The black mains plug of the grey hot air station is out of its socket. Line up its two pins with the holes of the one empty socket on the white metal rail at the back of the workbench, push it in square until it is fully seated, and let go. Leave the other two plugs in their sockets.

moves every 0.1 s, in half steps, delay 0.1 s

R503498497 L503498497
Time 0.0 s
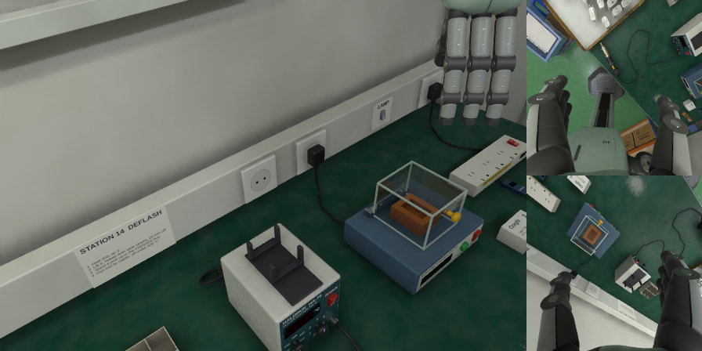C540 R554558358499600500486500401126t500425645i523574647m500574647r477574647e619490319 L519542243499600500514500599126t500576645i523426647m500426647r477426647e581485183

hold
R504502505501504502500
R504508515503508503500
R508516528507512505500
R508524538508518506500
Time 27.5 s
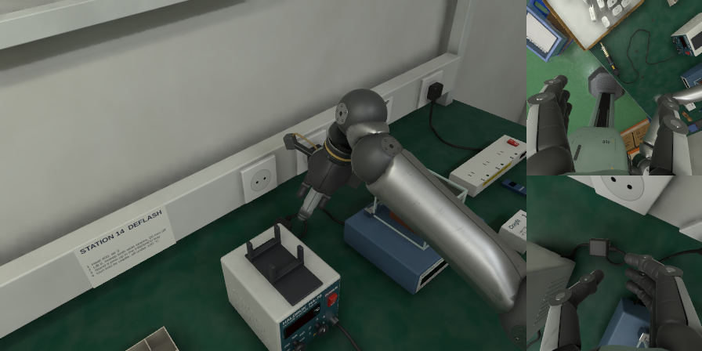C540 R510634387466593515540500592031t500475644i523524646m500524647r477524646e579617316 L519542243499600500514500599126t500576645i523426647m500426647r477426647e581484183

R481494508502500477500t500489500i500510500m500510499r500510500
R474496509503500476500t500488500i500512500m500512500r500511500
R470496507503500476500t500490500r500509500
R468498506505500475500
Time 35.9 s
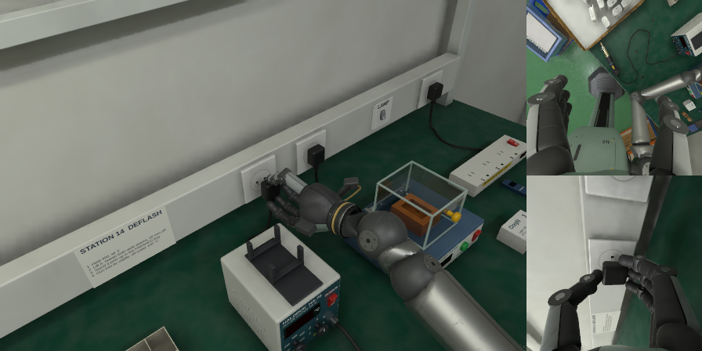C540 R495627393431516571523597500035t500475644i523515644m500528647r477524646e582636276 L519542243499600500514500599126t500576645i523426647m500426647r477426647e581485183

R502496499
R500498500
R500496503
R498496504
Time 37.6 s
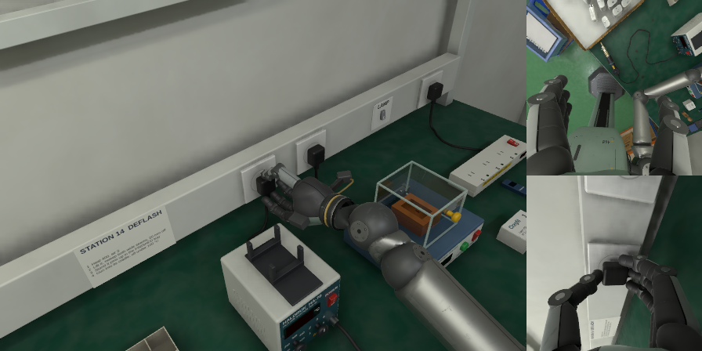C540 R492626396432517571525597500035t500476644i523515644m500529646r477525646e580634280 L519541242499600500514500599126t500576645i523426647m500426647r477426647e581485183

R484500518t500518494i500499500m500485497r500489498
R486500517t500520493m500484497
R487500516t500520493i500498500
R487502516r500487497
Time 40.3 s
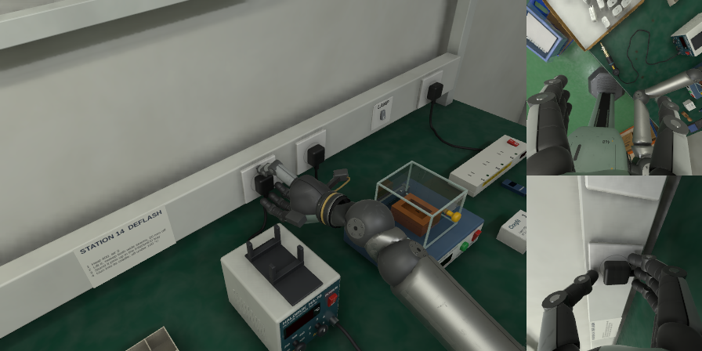C540 R491626397431518570525597500055t500465644i523531646m500538647r477534647e579634281 L519542243499600500514500599126t500576645i523426647m500426647r477426647e581485183

R505496496m500497500
R509494489m500497500
R517488483499500498500
R527478472496500495500
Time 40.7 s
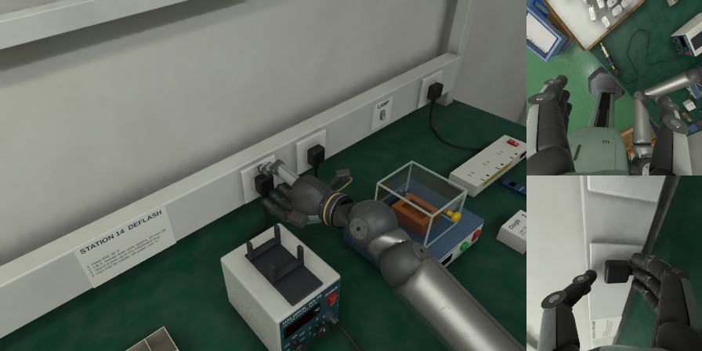C540 R493625395431518570525597499053t500464645i523534647m500535647r477534647e580634279 L519542243499600500514500599126t500576645i523426647m500426647r477426647e581485183

R533466465493500495500m500499500
R533456465492500494500e506504482
R530452467491500492500e501500492
R528448471489500491500e494496500 L503500497
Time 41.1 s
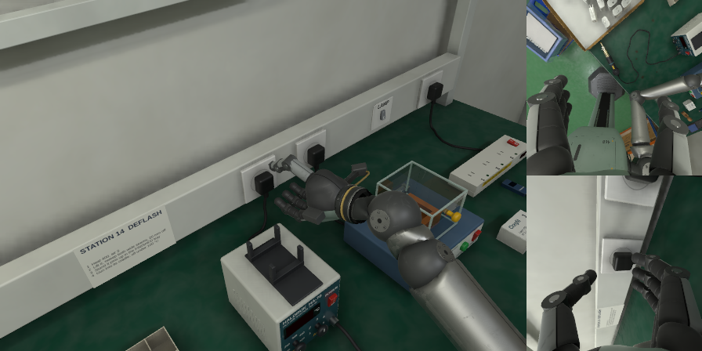C540 R500617388432526569530595494052t500464645i523534647m500534647r477534647e581635274 L519541243499600500514500599126t500576645i523426647m500426647r477426647e581484183

R525448477489500493500e491494508
R519454482492500494500
R512466487493500495500
R506480492
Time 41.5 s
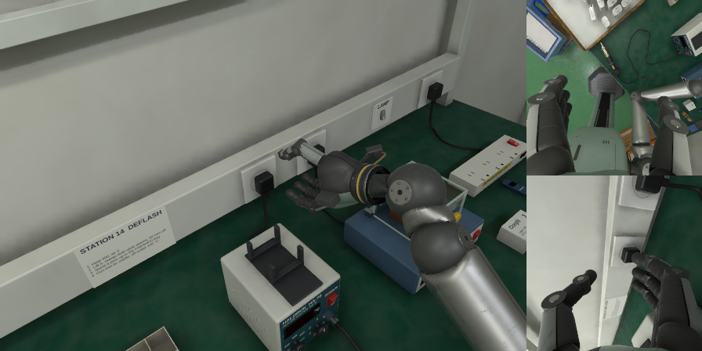C540 R504608384434534567534593487052t500464645i523534647m500534647r477534647e580634276 L519542243499600500514500599126t500576645i523426647m500426647r477426647e581485183

hold
hold
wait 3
R503498500
hold
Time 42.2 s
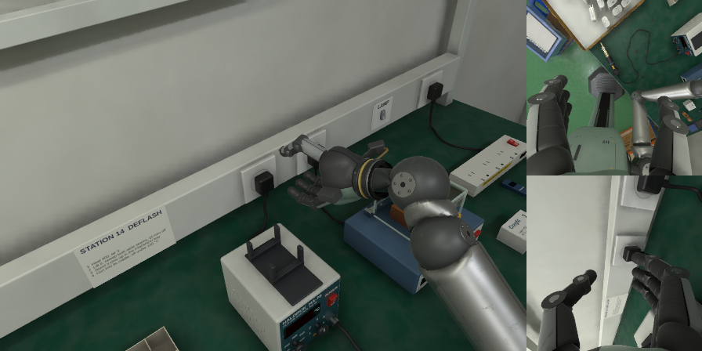C540 R504608384434534567534593487052t500464645i523534647m500534647r477534647e580634277 L519542243499600500514500599126t500576645i523426647m500426647r477426647e581484183

hold
hold
hold
hold
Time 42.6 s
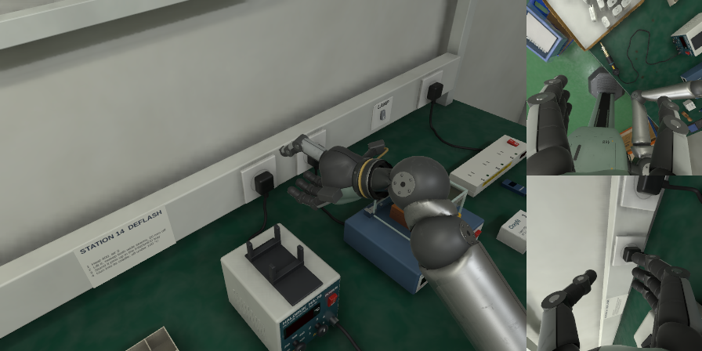C540 R504608384434534567534593487052t500464645i523534647m500534647r477534647e580634277 L519542243499600500514500599126t500576645i523426647m500426647r477426647e581484183

hold
hold
hold
hold
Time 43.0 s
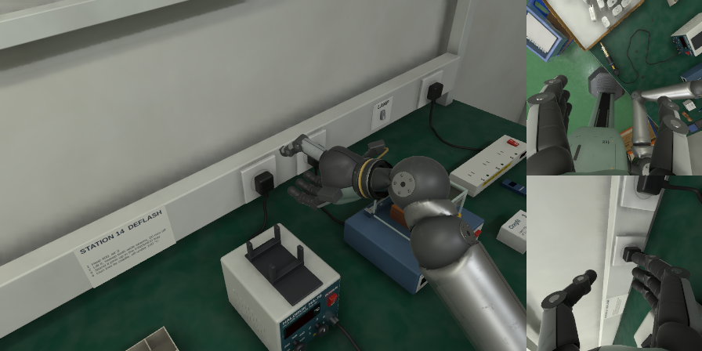C540 R504608384434534567534593487052t500464645i523534647m500534647r477534647e580634277 L519542243499600500514500599126t500576645i523426647m500426647r477426647e581484183

done
